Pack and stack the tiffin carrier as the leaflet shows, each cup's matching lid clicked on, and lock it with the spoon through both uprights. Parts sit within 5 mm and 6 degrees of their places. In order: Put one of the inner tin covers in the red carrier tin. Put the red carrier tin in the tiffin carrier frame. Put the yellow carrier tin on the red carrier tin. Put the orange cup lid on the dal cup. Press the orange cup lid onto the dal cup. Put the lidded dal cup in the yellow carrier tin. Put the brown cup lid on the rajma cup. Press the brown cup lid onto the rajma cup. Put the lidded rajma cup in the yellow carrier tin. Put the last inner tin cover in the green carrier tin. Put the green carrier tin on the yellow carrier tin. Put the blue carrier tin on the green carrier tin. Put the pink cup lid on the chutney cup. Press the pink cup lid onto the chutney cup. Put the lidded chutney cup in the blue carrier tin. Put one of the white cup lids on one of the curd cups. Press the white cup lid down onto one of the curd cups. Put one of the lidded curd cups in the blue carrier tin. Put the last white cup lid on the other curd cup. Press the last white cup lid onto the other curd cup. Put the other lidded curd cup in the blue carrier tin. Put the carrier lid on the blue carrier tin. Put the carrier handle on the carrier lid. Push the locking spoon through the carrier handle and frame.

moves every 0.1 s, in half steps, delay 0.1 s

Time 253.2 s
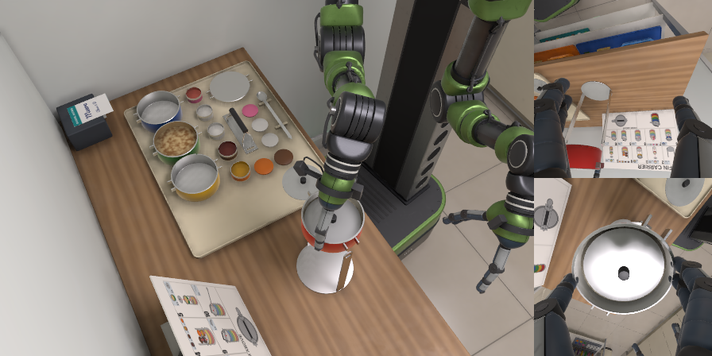C557 R524716368500600500544500590118t500432646i512567647m488567647e534695463 L591731355458591492519500402126t500575645i512426647m488426647e603726450

R500558504
R500562504
R500566504
R500578504
R501586503
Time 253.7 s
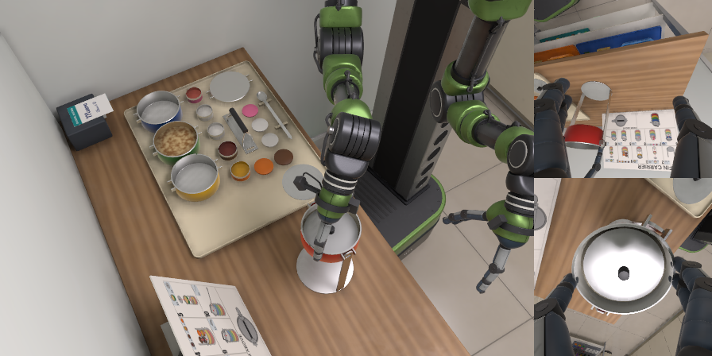C557 R524729368500600500544500590118t500432646i512567647m488567647e534699466 L591731355458591492519500402126t500575645i512426647m488426647e603726450

R501590503
R501592503
R500592504
R500592504
R500592504
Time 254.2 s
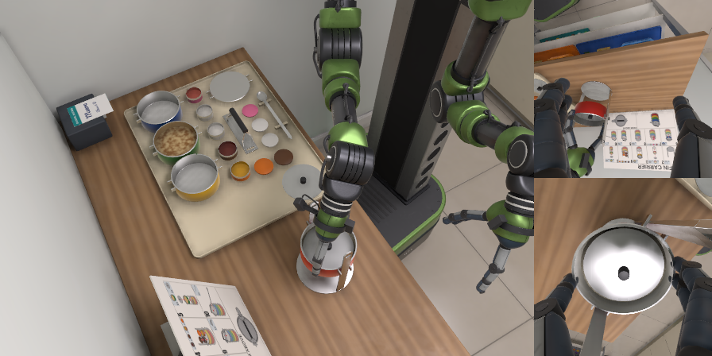C557 R524750368500600500544499590118t500432646i512567647m488567647e534702470 L591731355458591492519500402126t500575645i512426647m488426647e603726450

R501582503
R501566503
R501548503
R501534503
R501520503
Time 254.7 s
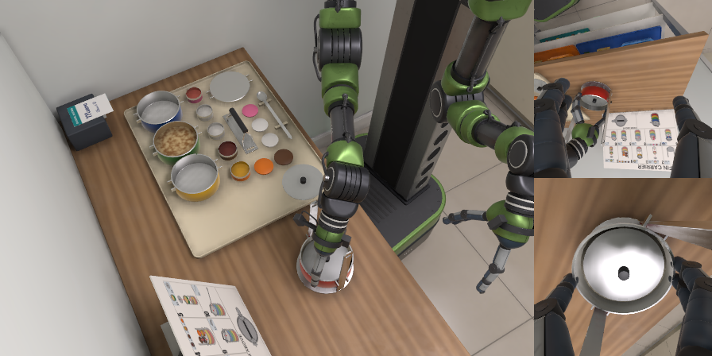C557 R524767368500600500544500590118t500432646i512567647m488567647e534702470 L591731355458591492519500402126t500575645i512426647m488426647e603726450

Ri500488503m500486503
R501500503
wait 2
R500500504t500506502i500494502m500493502
Rt500501500i500501500m500501500
Rt500499500i500502500m500502500
Rt500498500i500503500m500503500
Rt500497500i500503500m500503500
Rt500497500i500503500m500503500
Rt500497500
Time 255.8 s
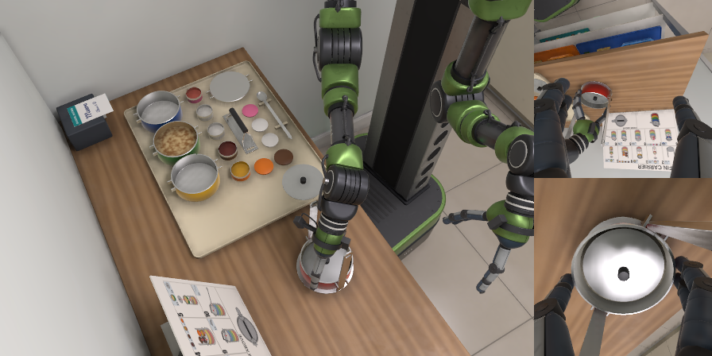C557 R524769368500600500544500590126t500427645i512572647m488572647e534702470 L591731355458591492519500402126t500575645i512426647m488426647e603726450

Ri500502500
Rm500501500
hold
hold
Rt500499500
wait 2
R499482502
R499454502
R499420502500502500500
R500394504500504500500
R497376505500508500500
